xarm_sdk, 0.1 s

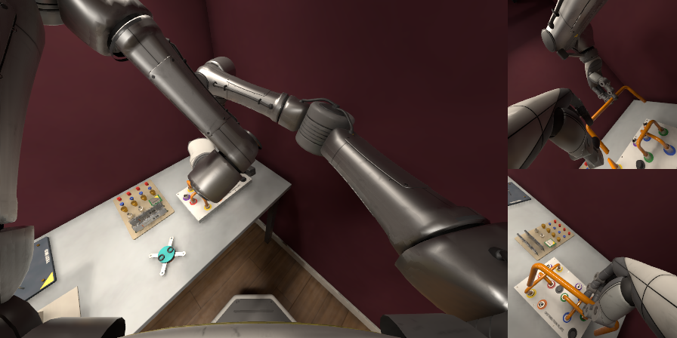R 667 140 1053, -33 -24 -91, 50 77 -39, 6, tips 16 38 134, 26 61 135, 7 60 135, -11 47 60. L 513 146 1078, 38 25 -89, -83 -34 -45, 12, tips 17 -31 122, 18 -71 123, 7 -47 80, -11 -44 71. Base. Camera 136 1 1457, 68 -1 -73, -1 -100 0
right.set_servo_cartesian([666.7, 139.8, 1052.8, -157.0, -7.5, 143.9])
right.set_gripper_position(52)
right.move_thumb(16.4, 37.6, 133.9)
right.move_index(26.5, 60.6, 135.3)
right.move_middle(7.4, 59.8, 135.2)
right.move_ring(-10.8, 46.8, 60.3)
left.set_servo_cartesian([512.9, 145.7, 1078.1, -153.4, 4.6, -65.4])
left.set_gripper_position(95)
left.move_thumb(16.5, -31.2, 121.8)
left.move_index(17.8, -71.3, 123.2)
left.move_middle(7.1, -46.8, 79.8)
left.move_ring(-10.7, -43.5, 71.2)
base.move(0.0, 0.0, 0.0)

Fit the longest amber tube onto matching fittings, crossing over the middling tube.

right.set_servo_cartesian([666.8, 146.8, 1037.5, -162.1, -7.8, 151.0])
right.set_gripper_position(0)
right.move_thumb(16.5, 53.6, 128.8)
right.move_index(24.4, 52.4, 132.2)
right.move_middle(6.0, 51.9, 131.1)
right.move_ring(-10.8, 46.9, 60.3)
left.set_servo_cartesian([513.4, 145.2, 1077.9, -153.5, 4.7, -65.3])
left.set_gripper_position(97)
left.move_thumb(16.8, -31.7, 121.8)
left.move_index(18.5, -71.8, 123.2)
left.move_middle(7.1, -47.0, 79.8)
left.move_ring(-10.7, -43.5, 71.3)
base.move(-0.2, 0.0, 0.0)
